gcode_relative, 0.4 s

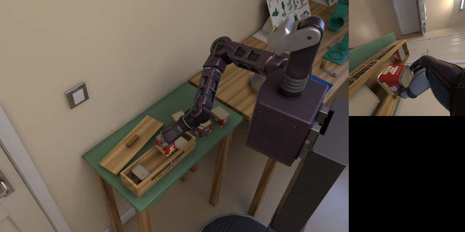R 428 53 1017, 55 -10 -83, 18 98 0, 30, tips 12 9 104, 12 65 105, 5 38 53, -8 36 47, -18 35 43. Base. Camera -37 709 2039, 37 -57 -74, -84 -55 0

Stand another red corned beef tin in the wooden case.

G91 G1 X-2.0 Y1.2 Z-7.0 A0.0 B-0.6 C0.0 S14.7
